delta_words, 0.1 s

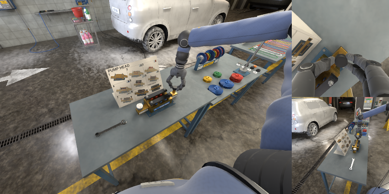R 226 586 667, 0 100 0, 95 0 -32, 28, tips 0 -26 176, 15 24 178, -15 25 178. Base. Head -15 46. Camera 696, 0 72 69, 100 0 0

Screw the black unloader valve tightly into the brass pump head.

R right 1 down 1 near 1 cw 24 close 15t500513496i500489497m500490497 B500500500
